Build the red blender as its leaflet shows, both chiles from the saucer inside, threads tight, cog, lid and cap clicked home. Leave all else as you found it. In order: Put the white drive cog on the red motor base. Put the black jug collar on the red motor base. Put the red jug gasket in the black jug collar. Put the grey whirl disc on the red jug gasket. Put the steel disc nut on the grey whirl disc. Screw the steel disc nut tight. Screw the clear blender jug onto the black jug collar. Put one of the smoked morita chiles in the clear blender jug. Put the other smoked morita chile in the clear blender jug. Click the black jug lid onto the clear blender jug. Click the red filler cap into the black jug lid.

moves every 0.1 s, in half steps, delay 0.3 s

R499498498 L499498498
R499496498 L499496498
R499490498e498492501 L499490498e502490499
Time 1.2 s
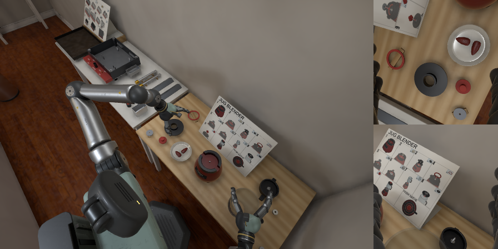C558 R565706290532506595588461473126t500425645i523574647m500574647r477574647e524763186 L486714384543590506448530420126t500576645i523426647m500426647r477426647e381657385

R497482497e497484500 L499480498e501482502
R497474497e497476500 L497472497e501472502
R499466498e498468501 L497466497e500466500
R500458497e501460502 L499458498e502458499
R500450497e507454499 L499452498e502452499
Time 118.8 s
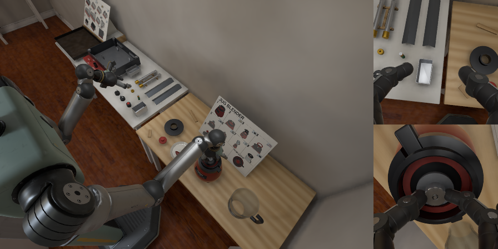C558 R530744345499600500598501521017t500481644i523578645m500516646r477582644e463695288 L412694435547574548572500430053t500537645i523400631m500466646r477402633e342708359

R500500497500584500500
R500498497500564500500
R499500498500556500500
R497500497500552500500
R497498497500552500500
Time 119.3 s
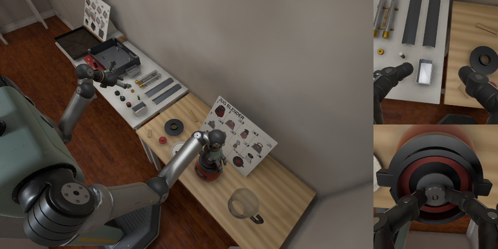C558 R530744345500600500575500434017t500481644i523578645m500516646r477582644e468692290 L412694435547574548572500430053t500537645i523400631m500466646r477402633e342708359

R499500498500552500500
R499500498500552500500e501496507
R497498497500554500500e496502501
R497500497500554500500
R497500497500552500500e500498506
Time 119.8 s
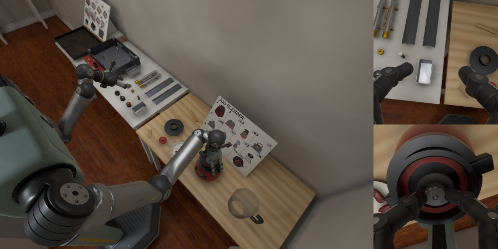C558 R530744345500600500537500407017t500481644i523578645m500516646r477582644e470690292 L412694436547574548572500430053t500537645i523400631m500466646r477402633e342708359

R497498497500552500500e497502503
R497498497500552500500
R499500498500554500500e500498506
R499500498500554500500
R497498497500554500500e497502503
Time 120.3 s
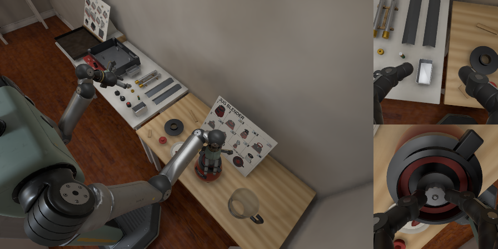C558 R530744345500600500484500401017t500481644i523578645m500516646r477582644e470691291 L412694436547574548572500430053t500537645i523400631m500466646r477402633e342708359

R497500497500550500500
R497500497500532500500
hold
R497500497500502500500
hold
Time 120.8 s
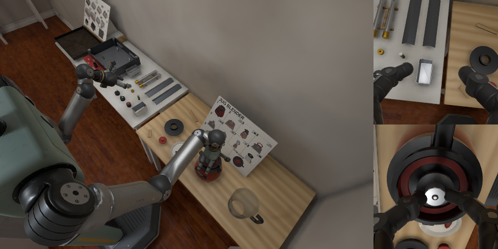C558 R530744345499600500439500421017t500481644i523578645m500516646r477582644e470691292 L412694436547574548572500430053t500537645i523400631m500466646r477402633e342708359

Rt500516494m500478490
R497498497500498500500t500505498m500492497
R497496497500496500500t500499500m500500501
R497496497500492500500m500501500
R497498497500482500500
R499498498500446500500t500500499m500501499
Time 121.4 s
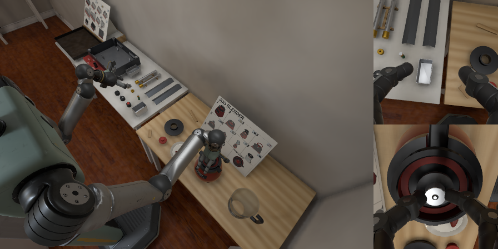C558 R530744345499600500435499424018t500481645i523578645m500516646r477582644e470690292 L412694436547574548572500430053t500537645i523400631m500466646r477402633e342708359

R499498498500408500500t500498500m500503500
R499496498503390500500t500495500i500508496m500506500r500507496
R499496498503386500500t500494500i500514492m500506500r500511493
R500498500500388500500i500514492m500504500r500511493
R502498499500386500500t500499500i500513491r500510493
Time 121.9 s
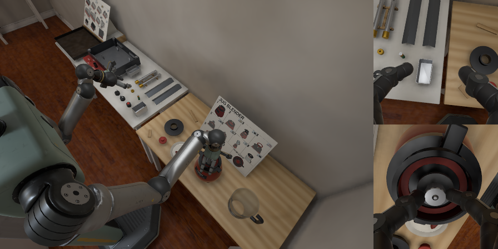C558 R530744345499600499470499405023t500478644i523578645m500519646r477582644e468692290 L412694435547574548572500430053t500537645i523400631m500466646r477402633e342708359

R502498499501386502500i500512492r500508493
R499498498501388502500i500509493
R497498500502388499500i500506495r500504497
R499498498502394499500r500508493
R499498498501434502500r500507494
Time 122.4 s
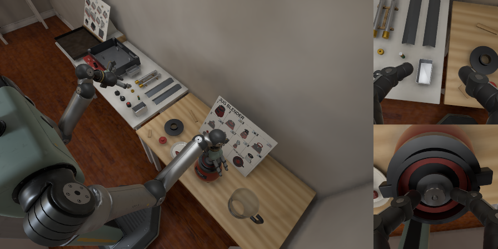C558 R531744345499600499570500428033t500474645i523596634m500524646r477597634e464695288 L412694435547574548572500430053t500537645i523400631m500466646r477402633e342708359

Rr500504496
R500498500500498500500r500501499
hold
Rt500501500m500499500
R497498497502502499500t500504500m500495500
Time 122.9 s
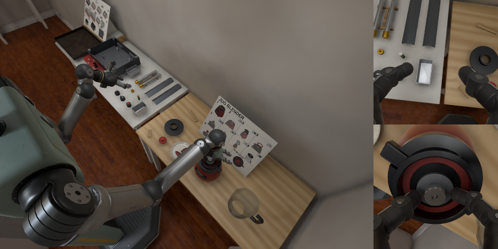C558 R530744345499600500600501492033t500474645i523602629m500524646r477602629e461697288 L412694435547574548572500430053t500537645i523400631m500466646r477402633e342708359

R497498497502504499500t500508500m500492500
R497500500500510500500t500502500m500499500
R498498501500518500500t500507498i500498502m500490497r500497502
R499498498500534500500t500516494i500495504m500476490r500495504
R499498496500550500500t500525489i500494505m500465481r500494505
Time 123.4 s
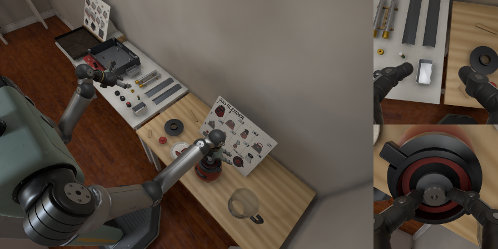C558 R531744345500600500600500491025t500477645i523602629m500520646r477603629e461697288 L412694435547574548572500430053t500537645i523400631m500466646r477402633e342708359

R497498497500554500500t500525488i500494505m500465480r500494505
R497500497500550500500t500525488i500494505m500465480r500494505
R497500497500548500500i500493505r500493505
R497500497500546500500i500493504r500493504
R497500497500536500500i500493504m500464480r500493504
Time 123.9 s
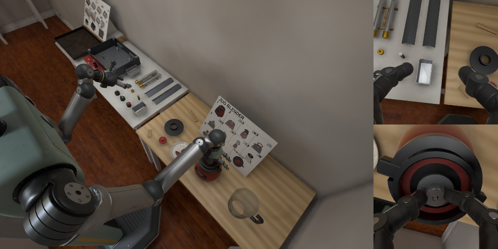C558 R531744345499600500591501458017t500482644i523597634m500516645r477597634e462696288 L413694436547574548572500430053t500537645i523400631m500466646r477402633e342708359

R499498498500486500500i500493504r500493504
Ri500493504r500493504
Ri500493504r500493504
Ri500494503r500494503
hold
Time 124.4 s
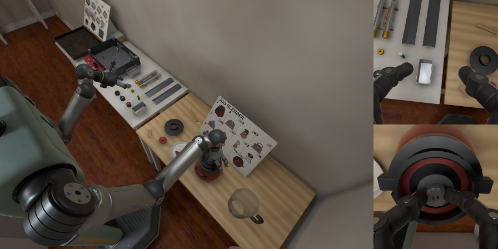C558 R531744345500600500578500438016t500482644i523586641m500516645r477586641e463696288 L412694435547574548572500430053t500537645i523400631m500466646r477402633e342708359

Rt500514495i500499500m500479491r500499500
R499496498t500501500i500502499m500498500r500502499
Rt500499500i500503499m500501500r500503499
hold
Rt500500499
